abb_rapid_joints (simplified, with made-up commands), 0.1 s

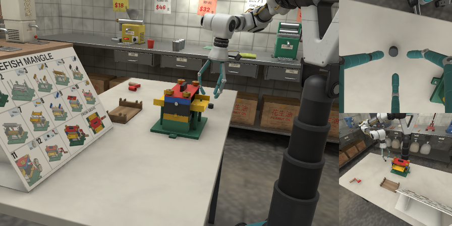R joints -51 62 35 139 -119 88 174, 221 -356 67, 6 -3 -100, 80 59 3, 52, tips 0 -33 199, 28 16 199, -28 16 199. Torso joints 457. Base. Camera 823 756 413, -33 -88 -34, -94 33 6
MoveAbsJ [-50.7,62.5,34.6,139.2,-119.3,88.5,173.7], v10, fine, tool0;
g_MoveTo 52.5;
Set_thumb [0.0,-32.9,198.9];
Set_index [28.3,16.3,198.9];
Set_middle [-28.1,16.0,199.2];
Set_torso [456.5];
Set_base [0.0,0.0,0.0];

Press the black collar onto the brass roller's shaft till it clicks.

MoveAbsJ [-45.1,60.2,27.9,140.2,-125.6,92.6,173.1], v300, fine, tool0;
g_MoveTo 52.1;
Set_thumb [0.0,-33.1,198.9];
Set_index [28.4,16.4,198.9];
Set_middle [-27.9,16.0,199.2];
Set_base [0.2,-0.1,0.0];
